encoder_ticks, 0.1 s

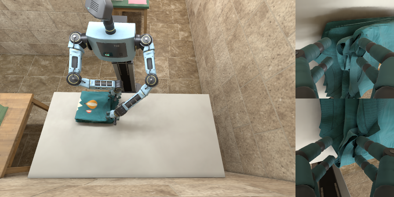R joints 69 10 -108 101 -112 94 8, 311 -41 94, -1 -34 -94, -1 -94 34, 37, tips 18 -27 131, 19 26 131, -19 26 131, -19 -25 131. L joints 69 16 -99 67 -79 45 -50, 506 -46 95, 0 -52 -85, -2 -85 52, 42, tips 19 29 131, 19 -29 131, -19 -28 131, -19 29 131. Torso joints 815. Base. Camera 826 231 1226, -40 3 -91, -1 100 3
2833,2160,821,3194,771,3116,2141,37,18,-27,131,19,26,131,-19,26,131,-19,-25,131,2831,2228,919,2810,1146,2559,1484,42,19,29,131,19,-29,131,-19,-28,131,-19,29,131,815,0,0,2048

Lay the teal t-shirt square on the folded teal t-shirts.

2828,2152,831,3187,766,3098,2139,50,18,-33,131,19,33,131,-19,33,131,-19,-34,131,2843,2243,907,2826,1137,2573,1499,42,19,29,131,19,-29,131,-19,-29,131,-19,29,131,815,0,0,2048
